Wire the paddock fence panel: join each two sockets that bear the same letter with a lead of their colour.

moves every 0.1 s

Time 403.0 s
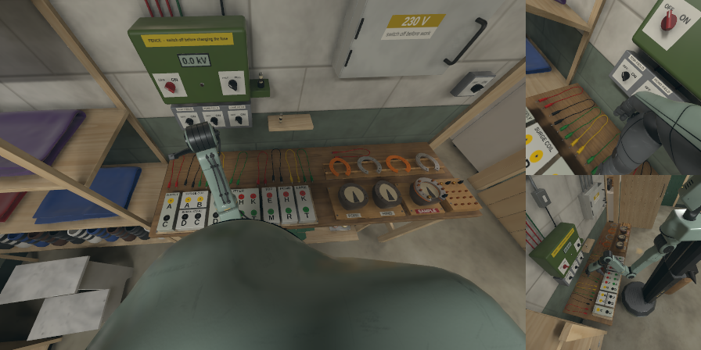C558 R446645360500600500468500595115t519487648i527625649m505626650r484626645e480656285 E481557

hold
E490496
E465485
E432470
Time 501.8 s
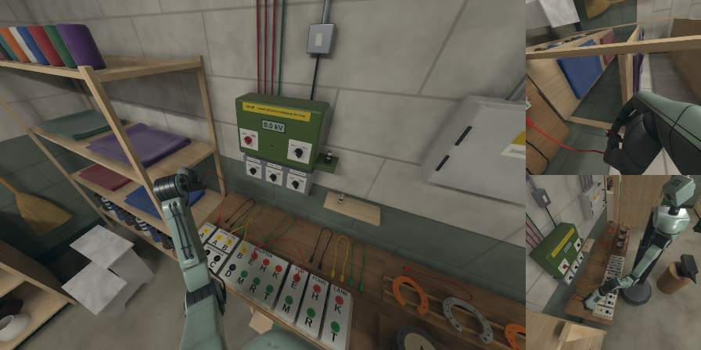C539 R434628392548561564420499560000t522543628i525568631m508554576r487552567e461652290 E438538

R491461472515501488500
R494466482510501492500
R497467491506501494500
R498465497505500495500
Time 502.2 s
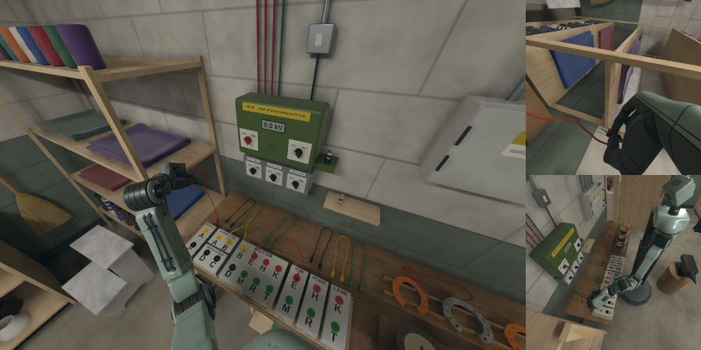C539 R432611385554545571421500561000t522543628i525568631m508554576r487552567e455652286 E438538

R497458498507501494500
R495449496510502492500
R492445491512503490500
R490447488512505490500
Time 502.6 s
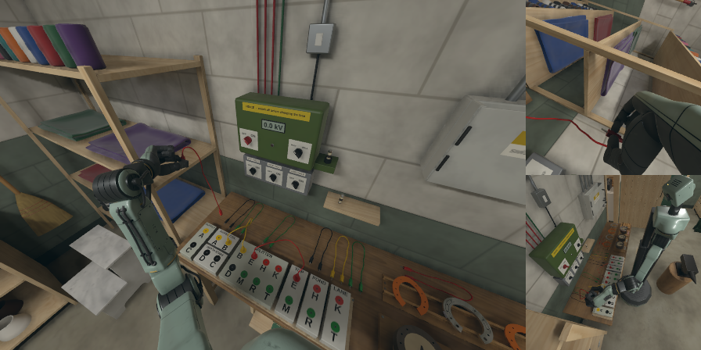C539 R430588383561527574423500564000t522543628i525568631m508554576r487552567e446644290 E438538

R486460484509507493500
R483474482505508495500
R482488480503509497500
R482496479501509499500
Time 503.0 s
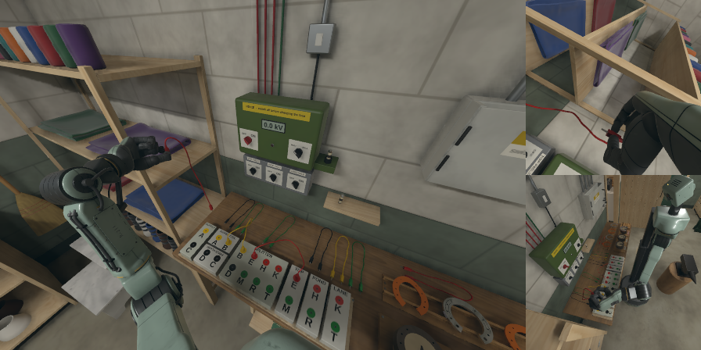C539 R423578374572517568431500573000t522543628i525568631m508554576r487552567e434638287 E438538

R482500479500509500500
R482500480500509500500
R482500480500509500500
R482500479500509500500t505524486i506476481
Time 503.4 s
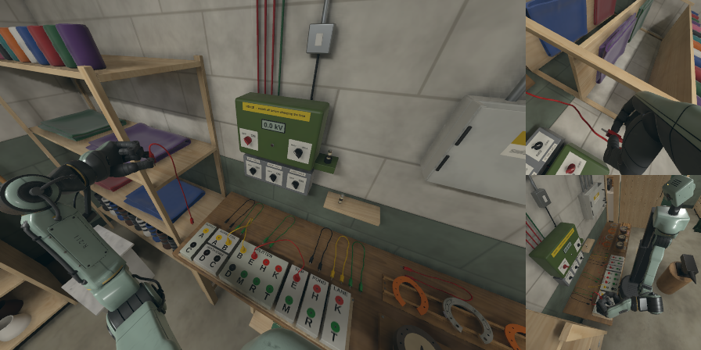C539 R415578364580518557442500582000t522543628i525568631m508554576r487552567e426635281 E438538

R482500480500509500500
R484500482500508500500
R487500485500506500500
R490500489500505500500
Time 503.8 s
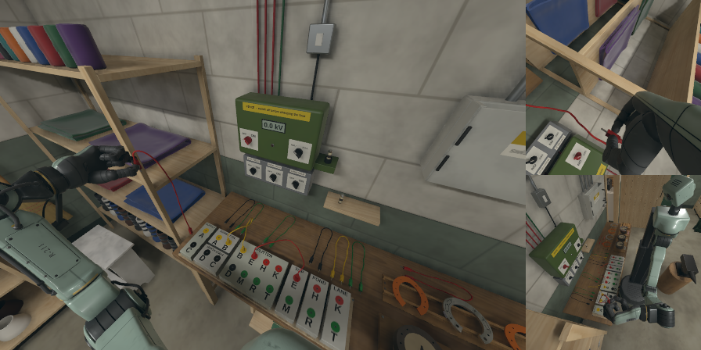C539 R409578357586517548451500587000t524542628i525567630m508554576r487552567e420632276 E438538

R494499493500504500500
R497500496
hold
hold
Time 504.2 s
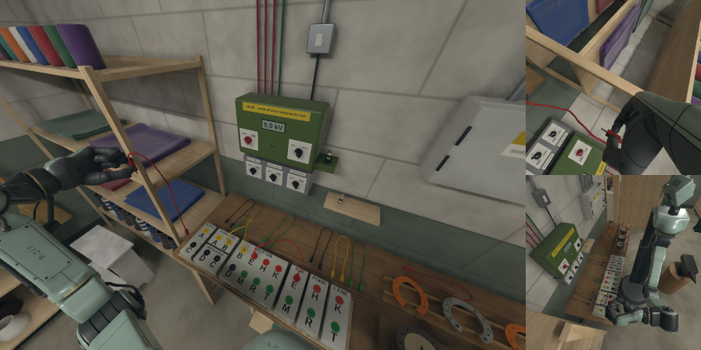C539 R408578355587517546454500589000t524542628i525567630m508554576r487552567e418630275 E438538

R500500500
hold
hold
B499500500
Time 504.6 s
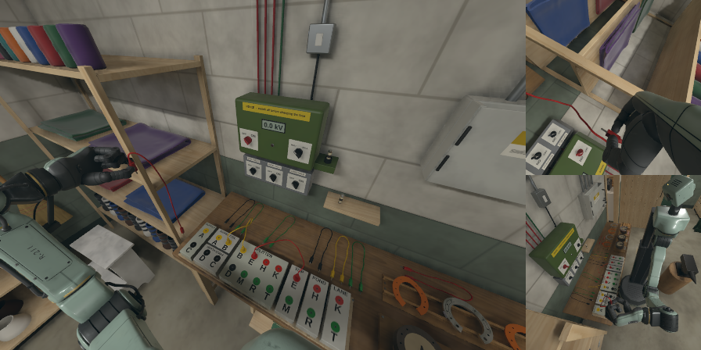C539 R408578355587517546454500589000t524542628i525567630m508554576r487552567e418630275 E438538

B494500500
B485500500
B477500500
B470500500
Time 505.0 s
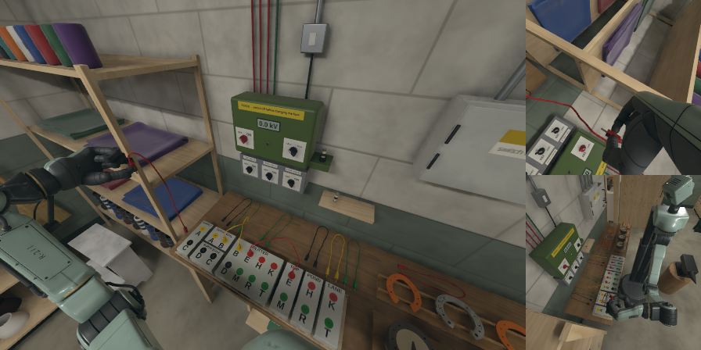C539 R408578355587517545454500589000t524542628i525567630m508554576r487552567e417630276 E438538

B463500499
B456500499
B452500499
B448500500
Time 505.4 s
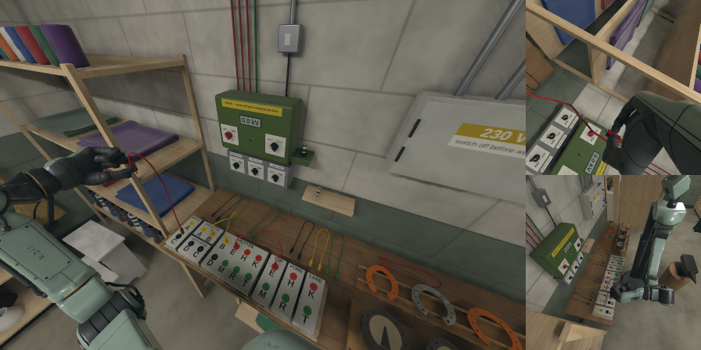C539 R408578355587517545454500589000t524542628i525567630m508554576r487552567e416630276 E438538

B443500499
B441500499
B439500499
B439500500
